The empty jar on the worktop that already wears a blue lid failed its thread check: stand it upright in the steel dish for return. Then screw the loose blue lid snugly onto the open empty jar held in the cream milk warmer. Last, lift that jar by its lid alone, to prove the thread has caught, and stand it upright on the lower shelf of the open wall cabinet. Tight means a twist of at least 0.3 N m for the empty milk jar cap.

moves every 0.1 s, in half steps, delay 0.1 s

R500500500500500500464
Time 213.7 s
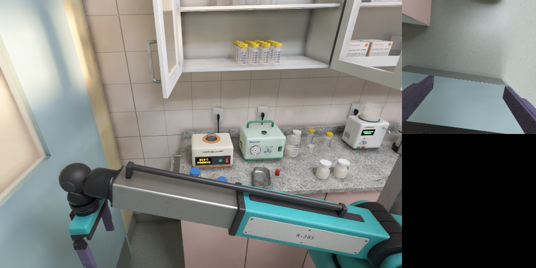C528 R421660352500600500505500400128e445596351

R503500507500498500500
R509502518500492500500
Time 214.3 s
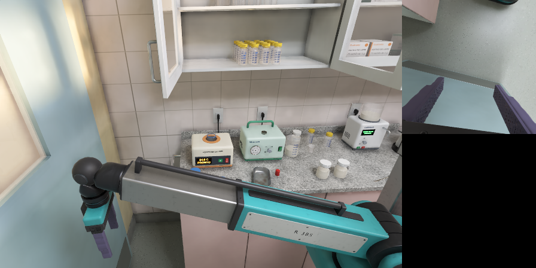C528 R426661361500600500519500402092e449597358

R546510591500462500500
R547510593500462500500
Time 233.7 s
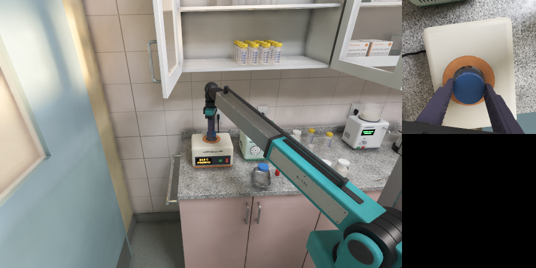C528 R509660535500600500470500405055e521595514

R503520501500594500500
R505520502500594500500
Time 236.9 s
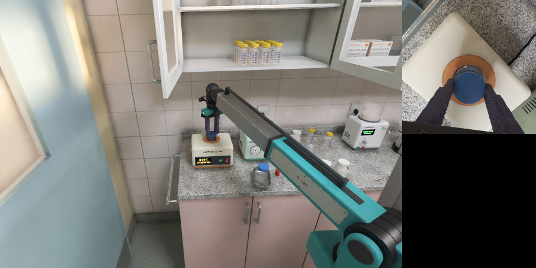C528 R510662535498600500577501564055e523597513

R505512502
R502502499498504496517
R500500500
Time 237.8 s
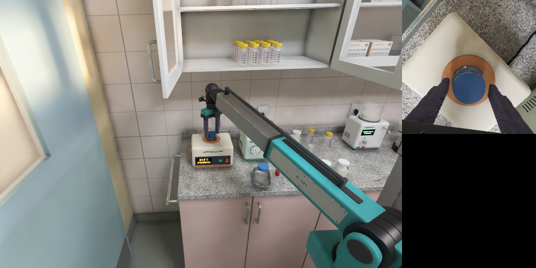C528 R510662535498600502578500562072e523596512

R497500504526494521500
R497498504527494525500
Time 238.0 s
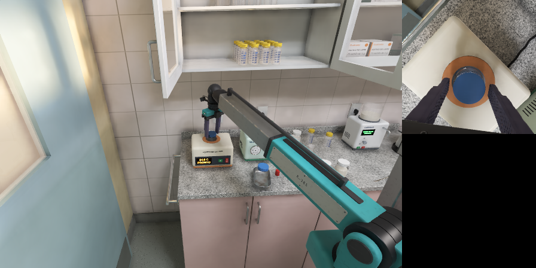C528 R510661535493599509577500563072e527597507

R497498504527494525500
R496498502529494524500
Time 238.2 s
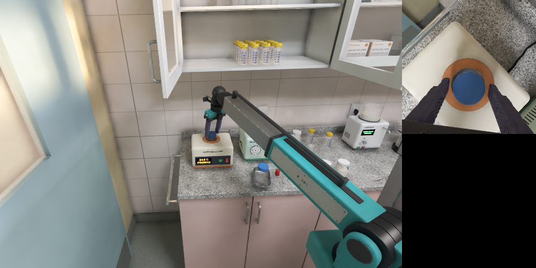C528 R510661535484597518576501565072e532598501

R497498504529496524500
R497498504527498525500
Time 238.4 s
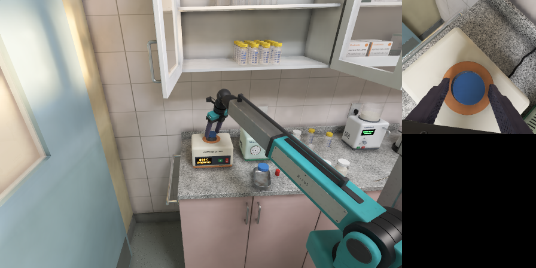C528 R509661535475593527574500567072e538601495

R497498504527500525500
R496498502527500525500
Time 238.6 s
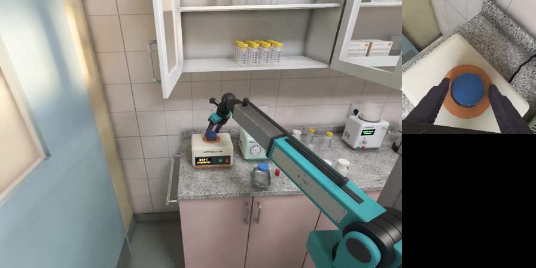C528 R509661536467587536574500567072e543604489

R496496502527500525500
R496496502528500526500
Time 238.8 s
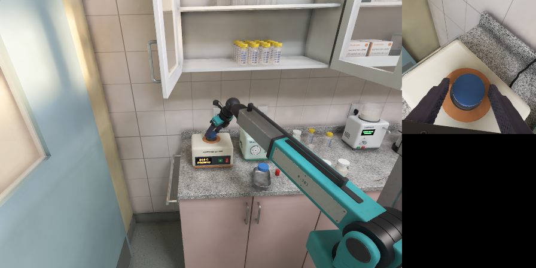C528 R509661536460580544574500567072e548608483

R497498504528500526500
R498498501527500525500
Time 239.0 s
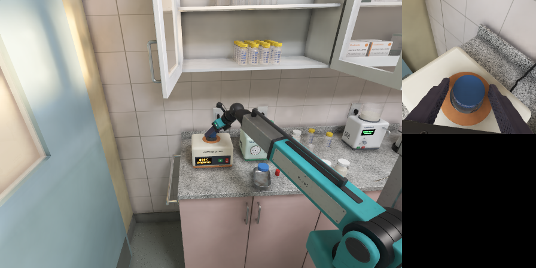C528 R508660536453572552574500567072e552613478

R498498501527500525500
R496496502527500525500
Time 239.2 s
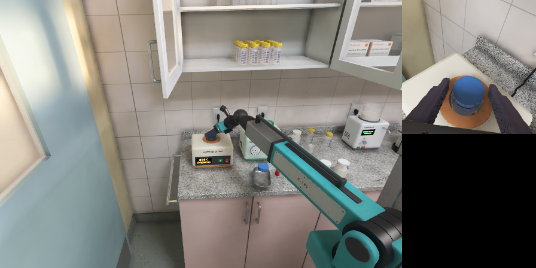C528 R508660537447562558574500567072e556619473

R498496501527500525500
R498496501524500522500
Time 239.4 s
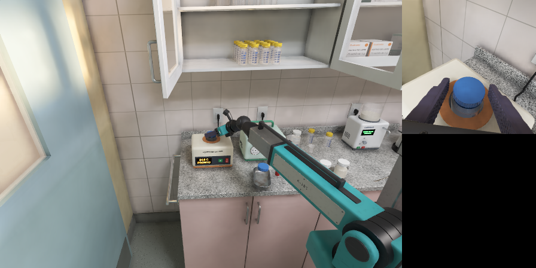C528 R508659537442551564574500567072e559626469

R501498502519500515500
R501500502511500508500
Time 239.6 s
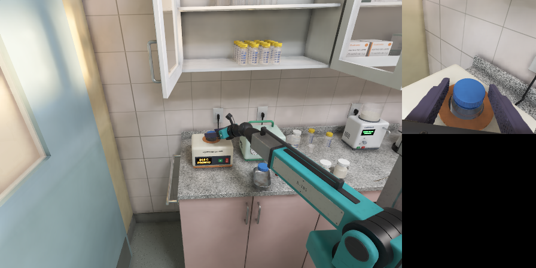C528 R508659537438540568574500567072e561631466

hold
hold
